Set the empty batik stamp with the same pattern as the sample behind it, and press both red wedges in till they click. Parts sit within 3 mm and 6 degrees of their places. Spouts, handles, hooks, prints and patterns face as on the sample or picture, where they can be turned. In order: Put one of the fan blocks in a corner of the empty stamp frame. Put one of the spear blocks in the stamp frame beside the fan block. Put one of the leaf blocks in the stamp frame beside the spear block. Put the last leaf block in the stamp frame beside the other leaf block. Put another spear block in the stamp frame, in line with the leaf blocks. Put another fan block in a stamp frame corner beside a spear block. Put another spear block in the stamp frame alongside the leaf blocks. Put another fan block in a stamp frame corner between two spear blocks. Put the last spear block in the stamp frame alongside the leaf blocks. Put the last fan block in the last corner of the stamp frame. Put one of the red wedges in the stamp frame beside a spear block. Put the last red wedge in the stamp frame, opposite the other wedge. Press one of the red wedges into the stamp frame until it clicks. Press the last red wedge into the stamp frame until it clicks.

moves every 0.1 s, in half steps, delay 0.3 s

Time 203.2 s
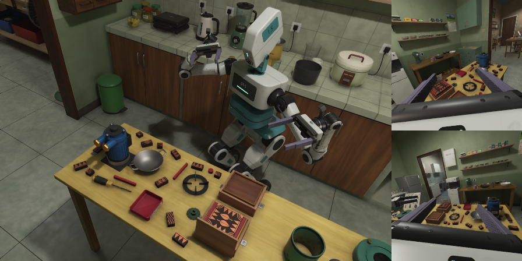C540 R519658581480510403407530522128e496714663 L594677461405515472472500596128e669739500

hold
R500496500 L500496500
R500486500e500488500 L500488500e500488500
R500474500e500474500 L500474500e500474500
R500464500e500464500 L500462500e500464500
R500456500e499454498 L500454500e501454497
R500448500e499448498 L500448500e502450495
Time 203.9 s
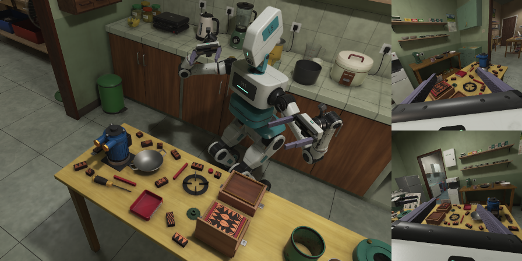C540 R519655581480509403407530522128e496711663 L594674461405514472472500596128e669736500

R500454500e499452498 L500454500e501454497
R500460500e500460500 L500460500e500460500
R500460500e500462500 L500462500e498462501
R500462500e501464502 L500462500e499464503
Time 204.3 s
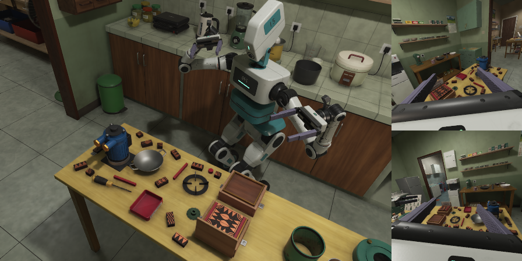C540 R519644581480510403407530522128e496701663 L594663461405515472472501596128e669725499

R500460500e500460500 L500460500e500460500
R500462500e500460500 L500460500e500462500
R500462500e500462500 L500462500e500462500
R500462500e500462500 L500462500e501462502
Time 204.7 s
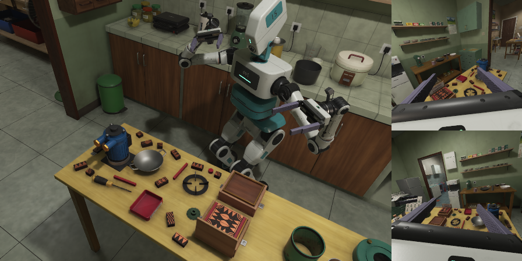C540 R519635581479509403407530522128e496692663 L594655461405515472472500596128e669717499

R500460500e500460500 L500460500e500460500
R500460500e500460500 L500460500e500462500
R500464500e501464502 L500464500e499464503
R500464500e501464502 L500464500e499464503
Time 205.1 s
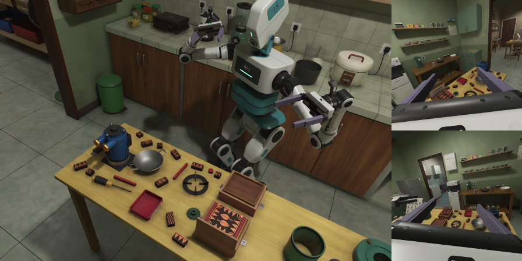C540 R519627581480510403407530522128e496683663 L594646461405515472472500596128e669708499

R501466502e501468502 L500468500e499466503
R500476500e503476503 L500476500e498476505
R500490500 L500488500
hold
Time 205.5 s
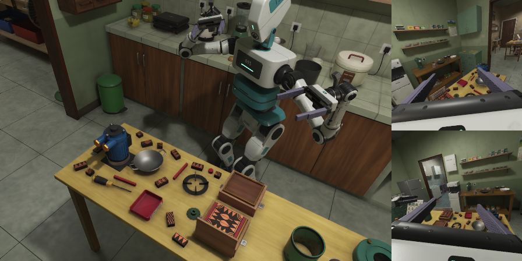C540 R519619581480509403407530522128e496675663 L594638461405515472472500596128e669700499

hold
hold
hold
B500500502
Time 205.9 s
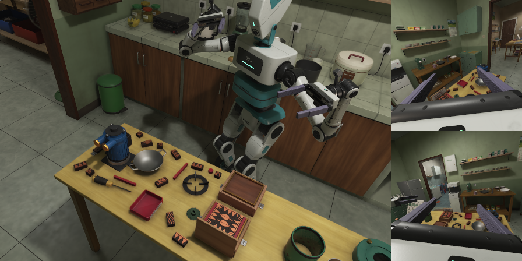C540 R519617581479510403407530522128e496674663 L594637461405515472472500596128e669699500

B502500509
B505500521
B508500533
R501500496 L502500499 B510500544
B512501554
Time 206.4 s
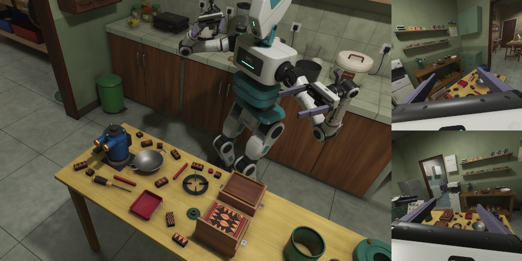C540 R520617579481509402407530521128e494674659 L597636461406514470470500595128e671698501

L502500499 B514501562
L501502497 B516501569
B517501573
L502500499 B517501575
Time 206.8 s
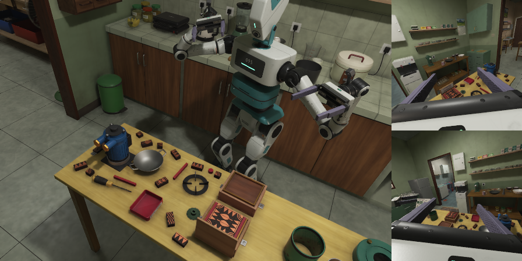C540 R523617562496509401405530507128e484674636 L616636457411514457456500590128e685698508

B516501575
B516501574
B516501570
B515501564
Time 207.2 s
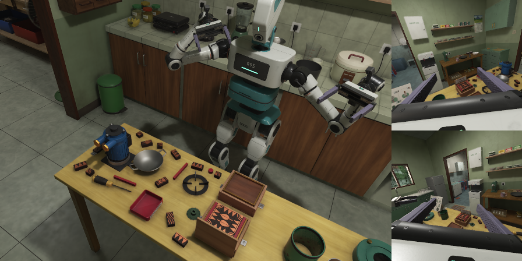C540 R531617538518510402406530485128e477674601 L646637457423514438437500578128e702699523

L498500501 B513501556
B510501547
B508501536
L497500499 B505500524
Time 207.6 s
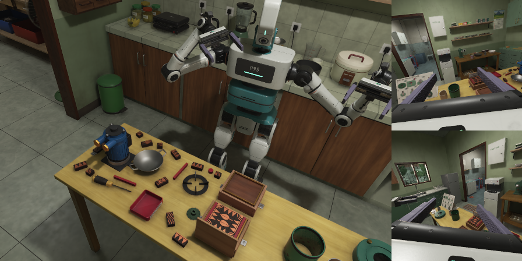C540 R544617518538510408411530466128e478674570 L673637462437514423423500563128e713699538

R498498501 B503500512
R497498503 L496498499 B504500500
B511500489
B522499478
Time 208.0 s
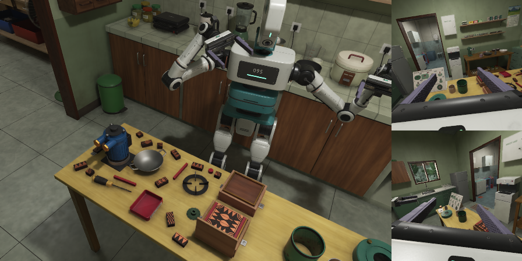C540 R552617510547510412415530458128e480674558 L685637467445515418417500555128e718699544

B534499468
R496504495 B545498459
R497502497 L496502495 B553498452
B558497446
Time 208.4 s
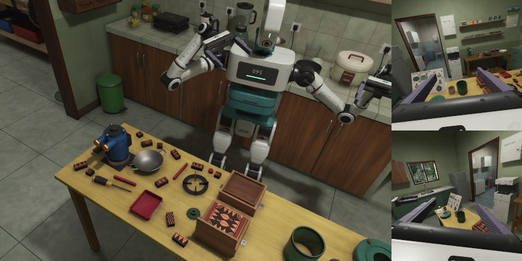C540 R545617507543509410413530461128e475674557 L677636457442514420419500559128e711698529

B562497441
R498500501 B564496439
B564496440
B562497442
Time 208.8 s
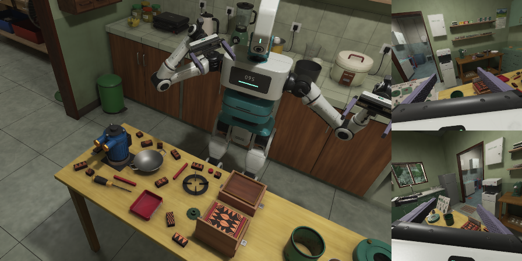C540 R522617494529510405408530475128e460674555 L645637425430515430429500571128e689698489

B558497445
B553497450
B545498458
B535499467
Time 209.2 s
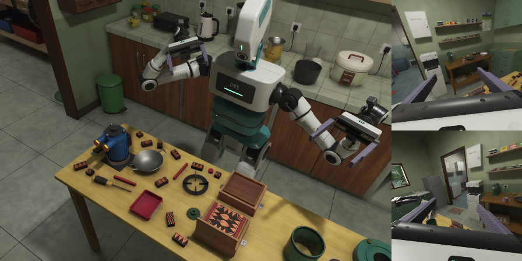C540 R493617484511510401405530493128e444674556 L601637394418515444444500583128e657698450

L505498502 B524499477
R505498502 B513500487
R504498501 L506498504 B500500492
L507498502 B484500484
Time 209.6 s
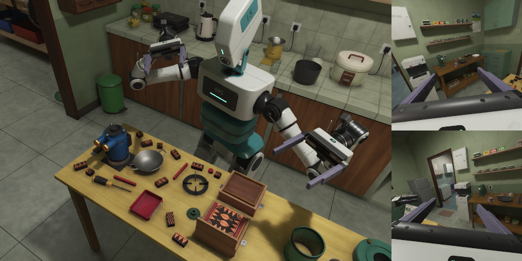C540 R473617481499510400405530504128e434674558 L569637378412515454454500589128e634698429

R504498505 L503498503 B468501469
B457502456
R502498506 B454502452
B459502457
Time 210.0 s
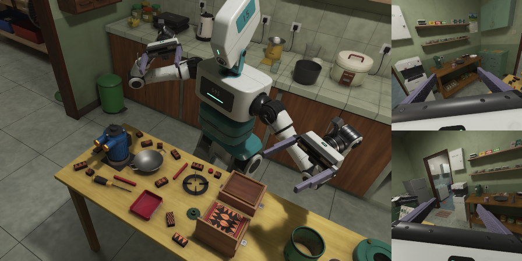C540 R473617486494510401405530508128e440674568 L564637379410515458458500591128e633698429

B472501470
L499502496
R495502493
L496504495
